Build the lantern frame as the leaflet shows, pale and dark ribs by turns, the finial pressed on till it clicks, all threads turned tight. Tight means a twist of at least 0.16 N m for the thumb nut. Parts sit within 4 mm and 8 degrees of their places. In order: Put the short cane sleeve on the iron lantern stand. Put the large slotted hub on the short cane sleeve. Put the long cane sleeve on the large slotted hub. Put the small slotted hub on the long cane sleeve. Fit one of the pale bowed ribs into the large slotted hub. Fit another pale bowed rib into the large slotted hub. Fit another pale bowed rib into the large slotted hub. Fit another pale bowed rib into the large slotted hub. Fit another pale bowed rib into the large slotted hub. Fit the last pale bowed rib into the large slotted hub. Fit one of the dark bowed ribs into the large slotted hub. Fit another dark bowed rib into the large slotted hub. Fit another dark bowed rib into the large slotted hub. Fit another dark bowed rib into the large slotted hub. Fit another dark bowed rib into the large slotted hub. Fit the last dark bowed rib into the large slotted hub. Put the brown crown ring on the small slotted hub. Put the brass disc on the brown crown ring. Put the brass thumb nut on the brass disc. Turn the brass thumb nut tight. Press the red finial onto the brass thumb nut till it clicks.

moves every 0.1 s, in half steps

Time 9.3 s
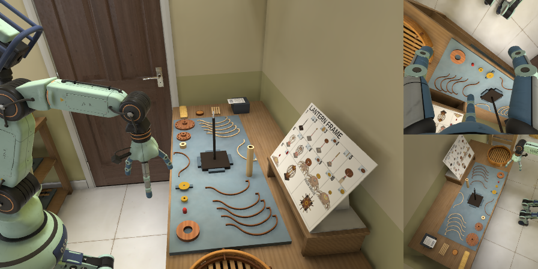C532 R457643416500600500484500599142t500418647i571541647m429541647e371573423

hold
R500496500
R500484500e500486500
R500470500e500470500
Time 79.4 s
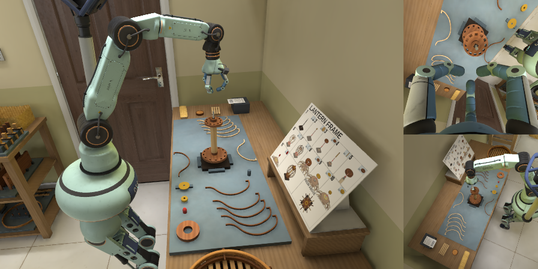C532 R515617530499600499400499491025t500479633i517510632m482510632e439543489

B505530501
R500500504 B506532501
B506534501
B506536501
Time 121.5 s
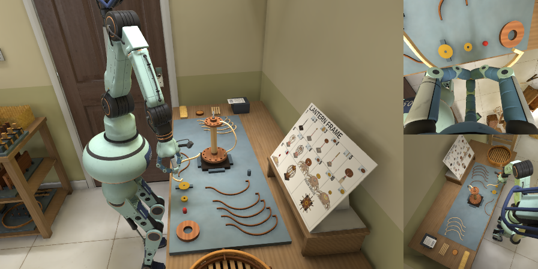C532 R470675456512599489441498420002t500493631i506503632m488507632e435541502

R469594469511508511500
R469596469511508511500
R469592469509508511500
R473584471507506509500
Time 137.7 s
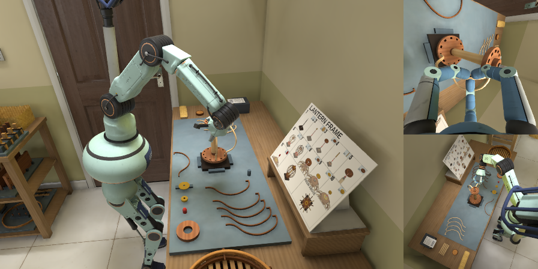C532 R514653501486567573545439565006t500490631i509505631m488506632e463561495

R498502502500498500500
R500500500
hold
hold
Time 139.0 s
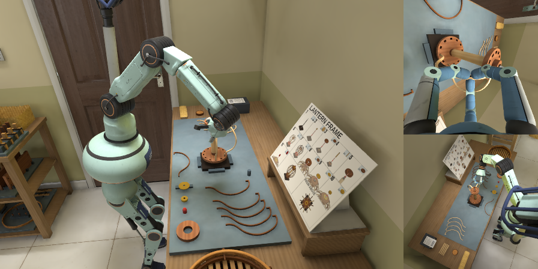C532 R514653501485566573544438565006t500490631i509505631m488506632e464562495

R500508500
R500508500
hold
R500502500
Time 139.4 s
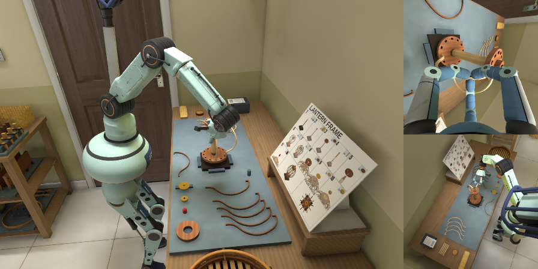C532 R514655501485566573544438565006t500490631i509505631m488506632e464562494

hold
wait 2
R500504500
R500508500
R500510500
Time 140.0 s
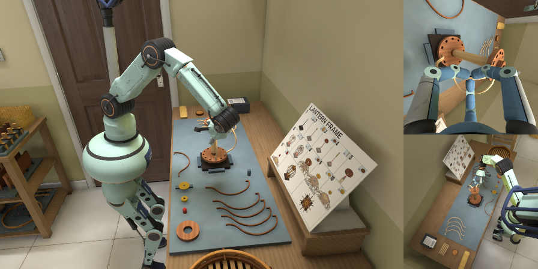C532 R514656501485566573544438565006t500490631i509505631m488506632e465563494

R500510500t500502499i497501499m509495493
Rt500501500i499501500m503498498
Rt500499500i501501500m499500500
Rt500497500i503502500m498501500
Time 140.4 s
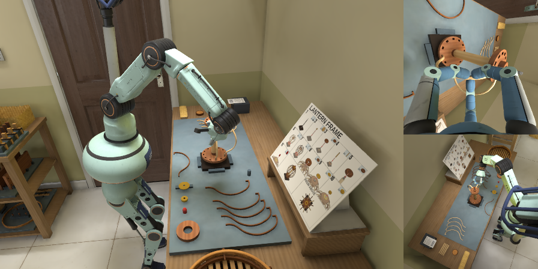C532 R514657501485566573544438565008t500489631i509505631m487507633e465563494

Rt500494500i505503500m496502500
Rt500491501i508505501m495503500
Rt500492501i506504501m495503500
Rt500496501m499501500
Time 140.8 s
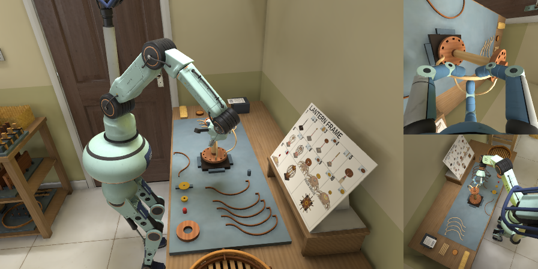C532 R514657501485566573544438565023t500480632i516509632m482510632e465563494

Ri501501501
Rt500501500
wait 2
R501490490
R502478480
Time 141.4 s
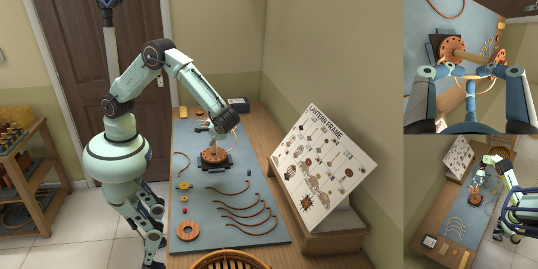C532 R514655499485566573544438565023t500481632i517510633m483509632e465563494

R501468472
R501460472
R502446478
R501434490500502502500
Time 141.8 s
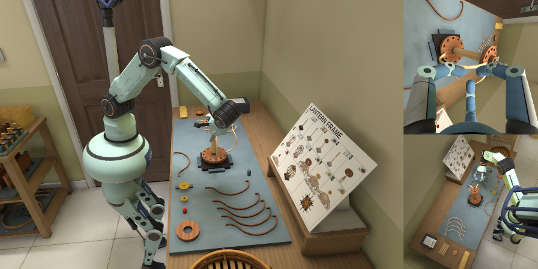C532 R515645494485566573544438565023t500481632i517510633m483509632e463562493

R502422496
R500412500
R500414500
R500424500
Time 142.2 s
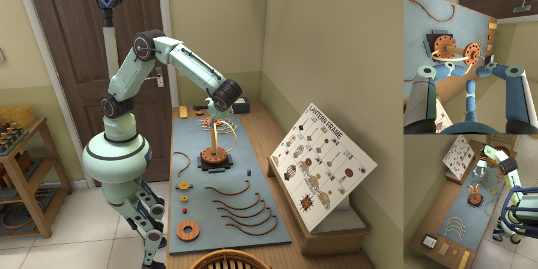C532 R515627494485567573545439565023t500481632i517510633m483509632e458556496

R500444500502498500500
R500462500
R500480500
R500492500500500500500
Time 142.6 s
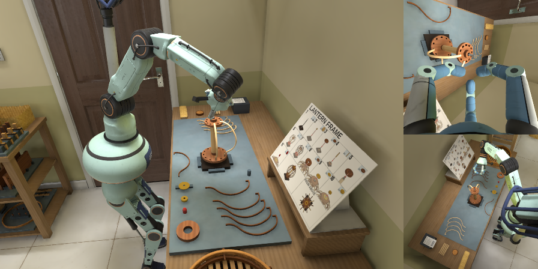C532 R515620494485566573544438565023t500481632i517510633m483509632e456554497

hold
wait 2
B500501500
B500504500
B500508500
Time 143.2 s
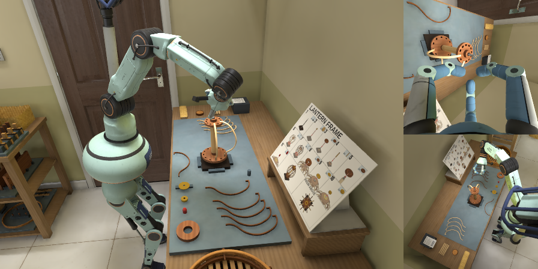C532 R515620494485566573544438565023t500481632i517510633m483509632e456554497

B500512500
B500516500
B500520500
B500524500
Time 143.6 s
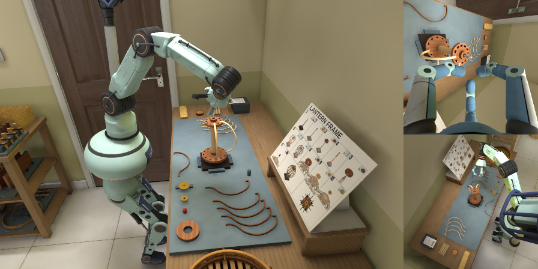C532 R514620501485566573544438565023t500481632i517510633m483509632e455554504

B501527500
B501529500
B500532501
B500534501
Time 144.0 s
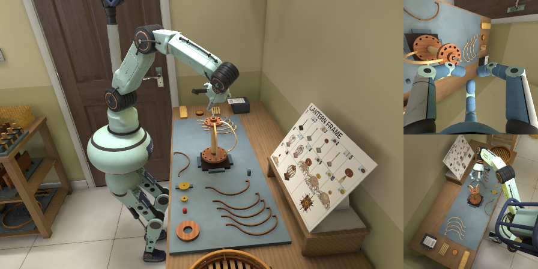C532 R514620513485566573544438565023t500481632i517510633m483509632e455554516

B500536500
B501538500
B501538500
B500538500
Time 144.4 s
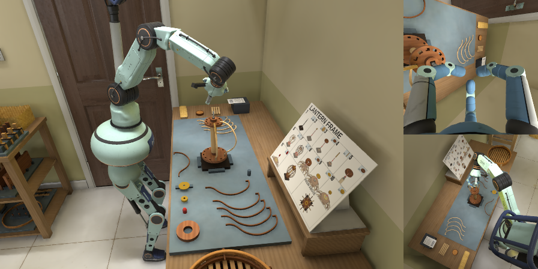C532 R513620530485566573544438565023t500481632i517510633m483509632e454554533

B500538500
B500538500
B501536500
B501535501
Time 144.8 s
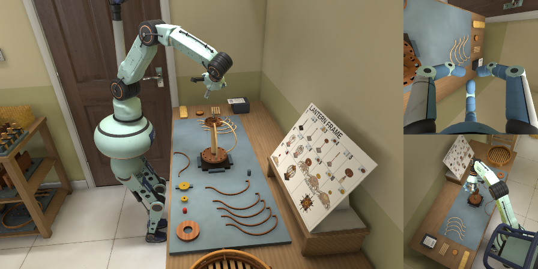C532 R511620546485566573544438565023t500481632i517510633m483509632e453554549

B500533501
R500500500 B500530500
B500528500
B500525500
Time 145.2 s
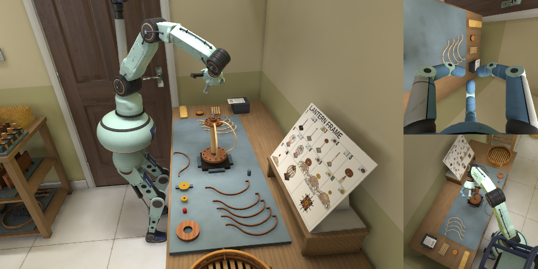C532 R511620560485566573544438565023t500481632i517510633m483509632e452554563

B500521500
B501517500
B500514500
B500510500
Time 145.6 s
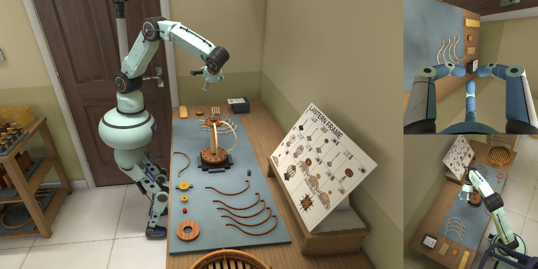C532 R510620568484566573544438565023t500481632i517510633m483509632e451554570

B500505500
hold
hold
hold
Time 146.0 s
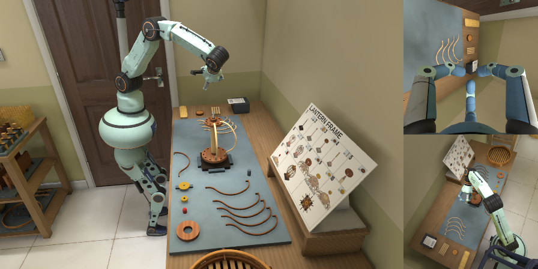C532 R510620569484566573544438565023t500481632i517510633m483509632e451554572

hold
R505516508493508509500t500498500i501501500m499501500
R511536511484516518500
R516556518475526527500
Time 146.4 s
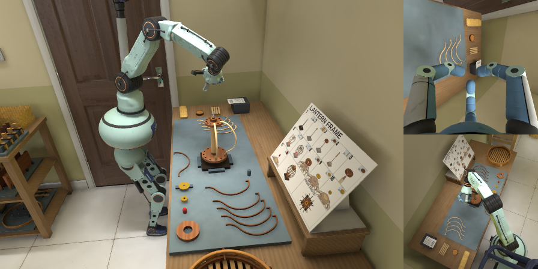C532 R511622570484568571549443566024t500480632i517510633m483510632e452554573

R521570524465532532500
R523580526461536532500
R525584528461540528500
R527588527458542525500
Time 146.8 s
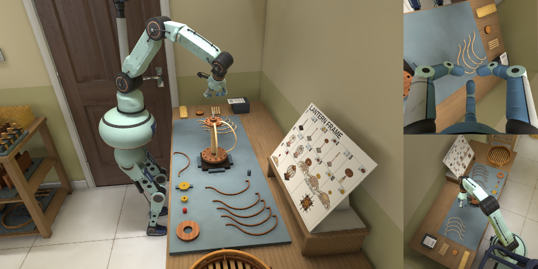C532 R516641575483582554578478559026t500479632i518511633m482510632e456555578

R527590529456542523500
R527594531458544519500
R527596531459544514500
R527598529461546508500
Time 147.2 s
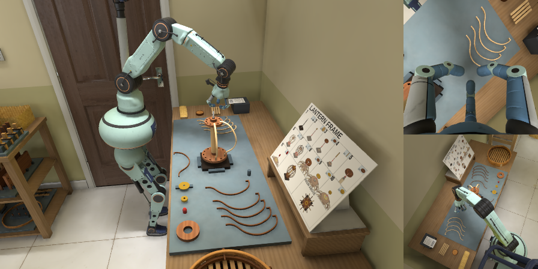C532 R522662581483593532594506533026t500479632i518511633m482510632e462558585

R527598531462546502500
R525598531466544498500
R527598531469544493500
R527594529473542491500
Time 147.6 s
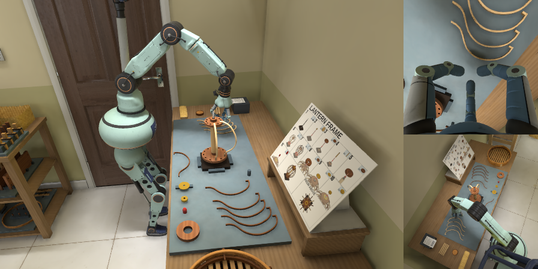C532 R528684587491599511600510498026t500479632i518511633m482510632e469564592

R523586528479538488500
R516566520487530487500
R511544513491520491500
R507524505495512494500
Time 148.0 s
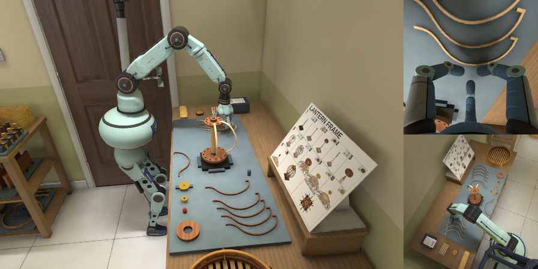C532 R532699592499600501597501475026t500479632i518511633m482510632e475571597

R502510504
hold
R500500500
hold
hold
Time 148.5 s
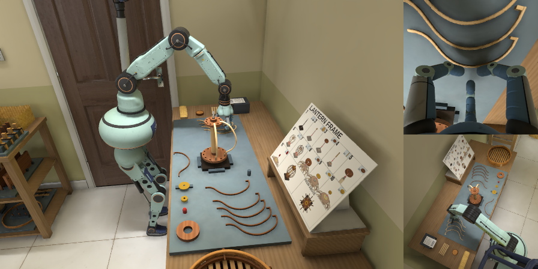C532 R532700592500600500596500473026t500479632i518511633m482510632e475571597

R502518498
R502536498
R500540498
R500536500
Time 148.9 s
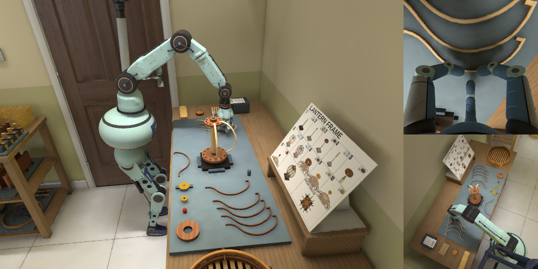C532 R533706592500600500596500473026t500479632i518511633m482510632e478575597

R500532500
R500526500
R500514500
R500504500
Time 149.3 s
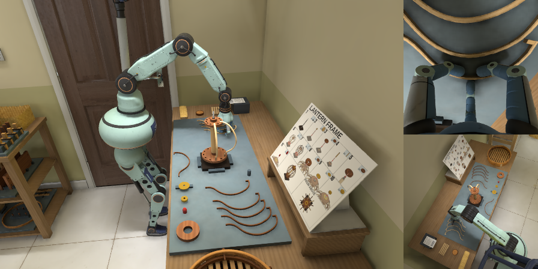C532 R533711592500600500596500473025t500479632i517510632m482510632e480579597

Rt500505501i496498501m504498501
hold
hold
Rt500504500i496497500m504498500
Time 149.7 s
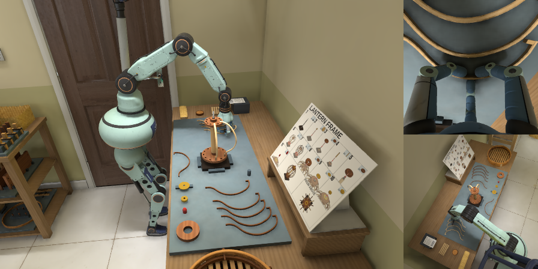C532 R533711592500600500596500473017t500483633i514509633m485508633e480579597

Rt500504500i496497500m504498500
Rt500504500i496497500m504498500
Rt500504500i496498500m504498500
Rt500504500i496498500m499500500
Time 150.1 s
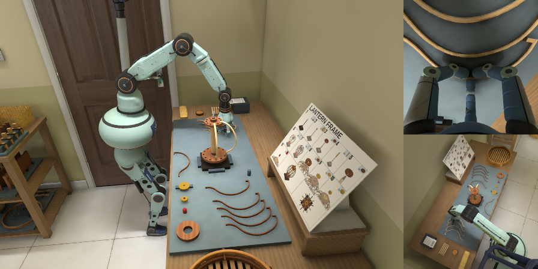C532 R533711592500600500596500473009t500488632i510506632m489507633e480579597

Rt500504500i496498500m499500500
Rt500504500i495498500
Rt500504500i496498500
Rt500504500i496498500
